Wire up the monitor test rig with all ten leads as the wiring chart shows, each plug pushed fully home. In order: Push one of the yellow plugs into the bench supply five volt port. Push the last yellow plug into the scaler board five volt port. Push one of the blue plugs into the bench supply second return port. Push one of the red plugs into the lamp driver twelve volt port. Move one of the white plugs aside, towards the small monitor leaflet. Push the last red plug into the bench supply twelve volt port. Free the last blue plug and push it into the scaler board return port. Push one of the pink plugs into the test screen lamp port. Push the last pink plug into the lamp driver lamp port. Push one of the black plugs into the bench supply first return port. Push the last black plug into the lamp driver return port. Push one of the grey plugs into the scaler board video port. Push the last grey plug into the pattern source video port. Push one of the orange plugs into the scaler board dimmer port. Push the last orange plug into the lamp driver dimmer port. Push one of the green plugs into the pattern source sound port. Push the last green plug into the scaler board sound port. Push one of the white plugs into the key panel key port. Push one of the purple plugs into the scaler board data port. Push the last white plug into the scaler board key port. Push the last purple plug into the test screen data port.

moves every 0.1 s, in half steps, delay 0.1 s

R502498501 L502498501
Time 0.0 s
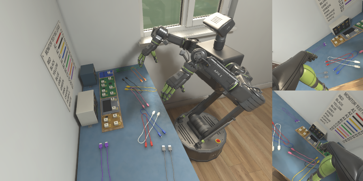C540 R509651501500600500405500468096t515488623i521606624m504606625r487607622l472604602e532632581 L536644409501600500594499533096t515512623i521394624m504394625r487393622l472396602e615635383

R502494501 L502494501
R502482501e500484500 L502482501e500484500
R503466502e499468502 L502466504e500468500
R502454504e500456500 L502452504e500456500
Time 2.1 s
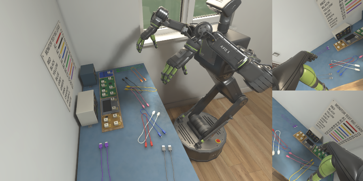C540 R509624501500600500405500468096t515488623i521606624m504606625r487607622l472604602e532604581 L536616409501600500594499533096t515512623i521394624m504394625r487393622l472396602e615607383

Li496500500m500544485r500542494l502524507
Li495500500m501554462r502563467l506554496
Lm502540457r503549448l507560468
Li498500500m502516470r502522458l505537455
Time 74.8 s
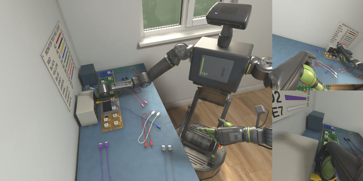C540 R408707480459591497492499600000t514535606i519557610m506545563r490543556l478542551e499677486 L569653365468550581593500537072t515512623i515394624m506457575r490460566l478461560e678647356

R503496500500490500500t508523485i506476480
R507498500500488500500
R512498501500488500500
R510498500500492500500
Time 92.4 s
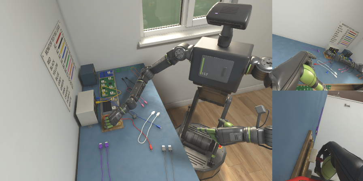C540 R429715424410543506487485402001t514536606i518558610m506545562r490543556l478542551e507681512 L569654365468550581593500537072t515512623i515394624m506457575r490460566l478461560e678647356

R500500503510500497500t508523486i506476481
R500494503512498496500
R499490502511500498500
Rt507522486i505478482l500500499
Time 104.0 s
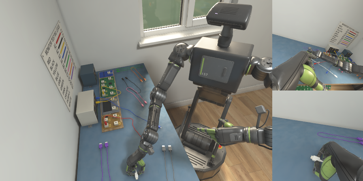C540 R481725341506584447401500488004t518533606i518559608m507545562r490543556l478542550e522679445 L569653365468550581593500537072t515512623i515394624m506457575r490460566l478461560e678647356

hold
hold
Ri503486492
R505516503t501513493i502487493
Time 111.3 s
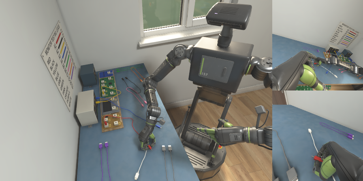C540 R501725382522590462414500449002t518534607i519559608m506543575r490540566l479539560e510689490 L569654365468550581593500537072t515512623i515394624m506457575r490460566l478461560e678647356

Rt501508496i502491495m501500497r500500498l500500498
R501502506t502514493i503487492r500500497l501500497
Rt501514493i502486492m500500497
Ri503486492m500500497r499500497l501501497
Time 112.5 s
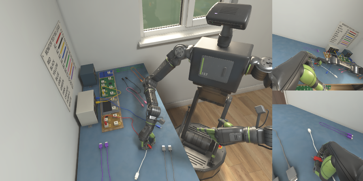C540 R501722382522590462413500450000t518535606i520557608m506544565r490541557l478541552e509688490 L569654365468550581593500537072t515512623i515394624m506457575r490460566l478461560e678647356

R512402538499528509500t501507496i499492495
R505416570496540509500m500501499r500501499
R493442596495546511500t501509496i500490495e503500544
R472468608492552511500t501511495i501489494e503500561
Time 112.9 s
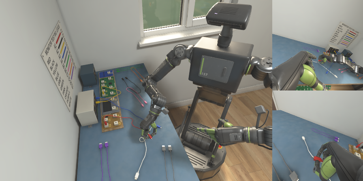C540 R502705390510590457406495467001t518535606i520557608m506545563r490542556l478542551e509688492 L569654365468550581593500537072t515512623i515394624m506457575r490460566l478461560e678647356

R456486611489556509500t501512494i501488493e510500569
R446500611487558508500t502514492i502487491e516502570
R442502609487560508500t503515491i503485490e521500564
R439504606487564505500e521500554
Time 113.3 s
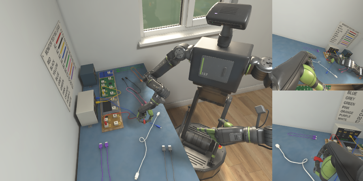C540 R493701413486586451401487507001t517535606i518557609m506545563r490543556l478542551e511688506 L569654365468550581593500537072t515512623i515394624m506457575r490460566l478461560e678647356

R435502601486564502500
R425500592488562499500
R411496577490562497500e507504505
R400492554490560497500e494506474
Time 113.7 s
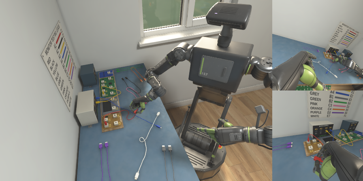C540 R476701436460580456417490555001t518535606i518557609m506545563r490543556l478542551e515688516 L569654365468550581593500537072t515512623i515394624m506457575r490460566l478461560e678647356

R391490536491558499500e484506447
R385486521492556497500e475502428
R383486513494552498500e469492419
R384490508496548499500e466484420
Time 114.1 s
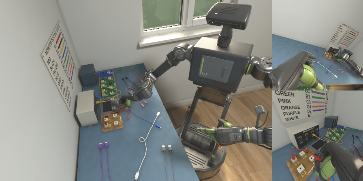C540 R455700443448579468443496582001t518535606i518557609m506545563r490543556l478542551e512689507 L569654365468550581593500537072t515512623i515394624m506457575r490460566l478461560e678647356

R387502508497542500500e468478421
R400528503496534502500t501515491e478482428
R420552499496528502500
R446562496499516502500
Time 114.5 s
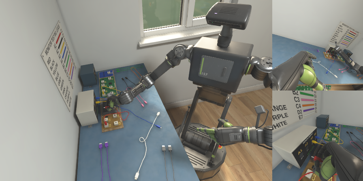C540 R428703445440579484474500597001t518535606i518557609m506545563r490543556l478542551e506684487 L569654365468550581593500537072t515512623i515394624m506457575r490460566l478461560e678647356

R469554495500506503500
R487532498
R497510500499500502500
Rt502514493i503487492
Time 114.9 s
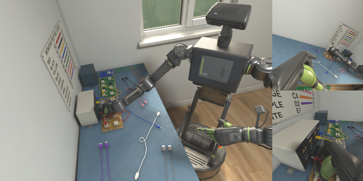C540 R422712444439578487480500598001t517535606i518557609m506545563r490543556l478542551e506684483 L569654365468550581593500537072t515512623i515394624m506457575r490460566l478461560e678647356

Rt501510496i502491495
Rt501508497i502492496
hold
R501498498
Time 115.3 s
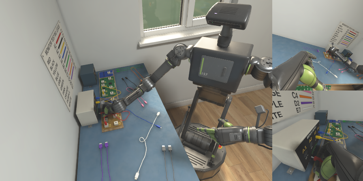C540 R422712444439578487479500598001t517535607i519557609m506545563r490543556l478542551e506684483 L569654365468550581593500537072t515512623i515394624m506457575r490460566l478461560e678647356

hold
hold
hold
R499490502501502491500
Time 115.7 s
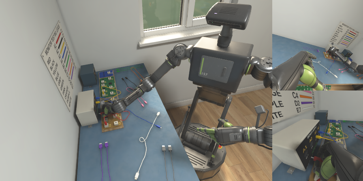C540 R422713444439578487479500598001t517535607i519557609m506545563r490543556l478542551e506684483 L569654365468550581593500537072t515512623i515394624m506457575r490460566l478461560e678647356

R493484500504502483500
R490478497506504477500
R490478497506504475500
R491480499503504478500
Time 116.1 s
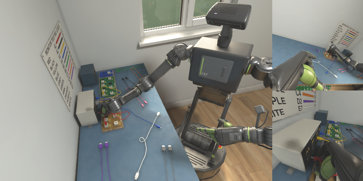C540 R420709444451587491482500598001t517535607i519557609m506545563r490543556l478542551e502679476 L569654365468550581593500537072t515512623i515394624m506457575r490460566l478461560e678647356

R493484500503504482500
R497490500503502490500
hold
hold
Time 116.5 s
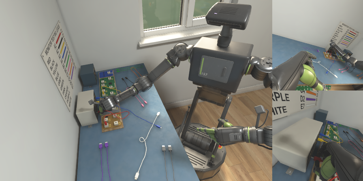C540 R419708444459591493483500599001t517535607i519557609m506545563r490543556l478542551e500674472 L569654365468550581593500537072t515512623i515394624m506457575r490460566l478461560e678647356

hold
R500496500
R497496500
R496496499
R493498500
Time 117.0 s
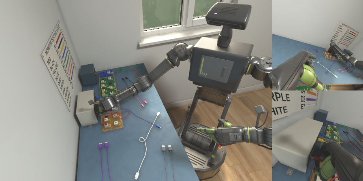C540 R418708443459591493483500599001t517535607i519557609m506545563r490543556l478542551e500674472 L569654365468550581593500537072t515512623i515394624m506457575r490460566l478461560e678647356

hold
Rt502509495i501491494
Rt502510495i501489494
Rt503512494i502488493
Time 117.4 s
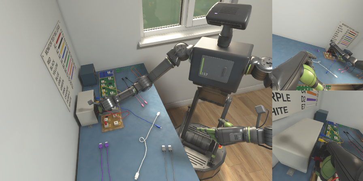C540 R418708443459591494483499599001t516535606i519557609m506545563r490543556l478542551e500673471 L569654365468550581593500537072t515512623i515394624m506457575r490460566l478461560e678647356

Rt503514492i503486491
R504496501t503515492i500485490
R508498503i498485490
R508500503t504512494i502487492
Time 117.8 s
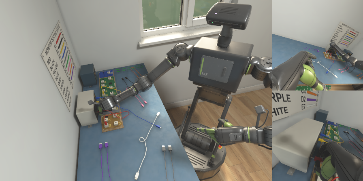C540 R418708443459591493483500599001t516535606i519557609m506545563r490543556l478542551e500674471 L569654365468550581593500537072t515512623i515394624m506457575r490460566l478461560e678647356

Rt503507497i500492495
R503496502i502492495
hold
hold
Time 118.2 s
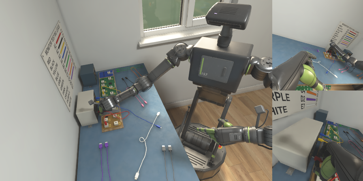C540 R419708443459591493483500599001t517535607i519557609m506545563r490543556l478542551e500674472 L569654365468550581593500537072t515512623i515394624m506457575r490460566l478461560e678647356

R501498498
R500500497
R500500497
R500500500
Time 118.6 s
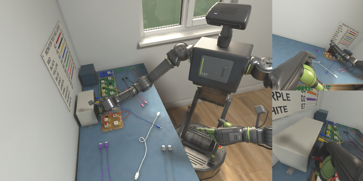C540 R418708443459591493483500599001t517535607i519557609m506545563r490543556l478542551e500674472 L569654365468550581593500537072t515512623i515394624m506457575r490460566l478461560e678647356

R497498500
R494496501
hold
hold
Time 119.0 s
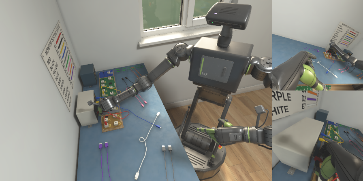C540 R417708443459591493483500599001t517535607i519557609m506545563r490543556l478542551e500673471 L569654365468550581593500537072t515512623i515394624m506457575r490460566l478461560e678647356

R494496501500500497500t501509495i501491495
R490496500502502494500t502514493i502487492m500500501r500500501
R488494499t503519489i504483488
R488494499501502498500t504521487i504480486
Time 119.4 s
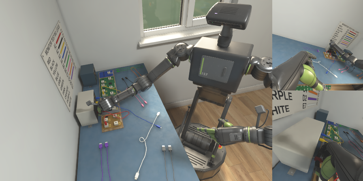C540 R417708443461592495484499599001t517535606i520557609m506545563r490543556l478542551e499671469 L569654365468550581593500537072t515512623i515394624m506457575r490460566l478461560e678647356

R487494498t505522486i503478484r499500500
R487496498500502500500t506523484i505477482m500500499
R487496498
R487496498
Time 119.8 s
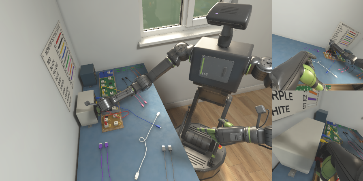C540 R415708443462592496486499599001t514536606i518558609m506545563r490543556l478542551e498668466 L569653365468550581593500537072t515512623i515394624m506457575r490460566l478461560e678647356

Rt507523485
hold
hold
hold
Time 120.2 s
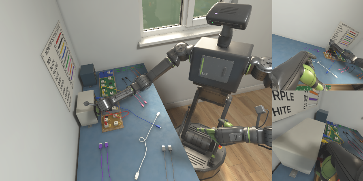C540 R414708443462592496486499599000t515536606i518558610m506545562r489543556l478542551e498667465 L569654365468550581593500537072t515512623i515394624m506457575r490460566l478461560e678647356

R495496497498500506500
R492496494496500509500
hold
R493496495498498503500
R495496497
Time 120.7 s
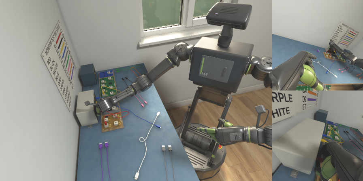C540 R414708443458591495487500599000t515536606i518558610m506545562r489543556l478542551e498669466 L569653365468550581593500537072t515512623i515394624m506457575r490460566l478461560e678647356

R501496498499496502500
R506498499499494502500
R507498500500494500500
R507498500
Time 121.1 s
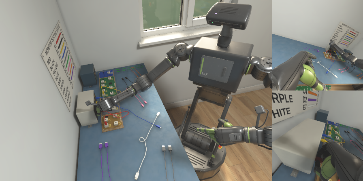C540 R415708442457590493484500599001t516536607i518558609m506545562r489543556l478542551e499671469 L569654365468550581593500537072t515512623i515394624m506457575r490460566l478461560e678647356

R507498500
hold
hold
R504496501t502513493i503487492
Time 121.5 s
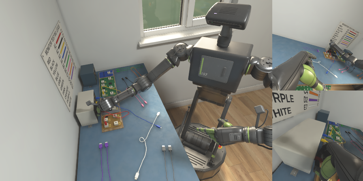C540 R415708442458590493483500599001t517535607i518557609m506545562r489543556l478542551e499672469 L569654365468550581593500537072t515512623i515394624m506457575r490460566l478461560e678647356

R503496500t499500500i500499500
Rt500498500i500502500
Rt500495500i500504500
Rt500492501i499508499m500499503r500500502l500499501
R504494501t500496500i499507498m500499507r500499504l501497503
